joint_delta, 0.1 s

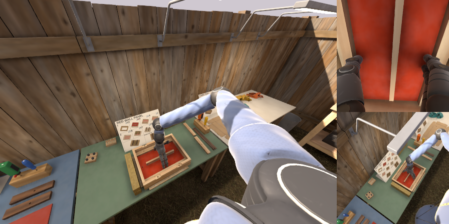R joints 79 42 -114 106 -61 -16 -29, 645 -242 44, 0 1 -100, -100 0 0, 152, tips 0 -92 176, 15 91 178, -15 93 178. Torso joints 900. Base. Camera 134 -48 930, 71 -37 -60, -47 -88 0

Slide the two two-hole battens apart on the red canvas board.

R499502500505500497502500t500500501i500499500m500498501 B500500500
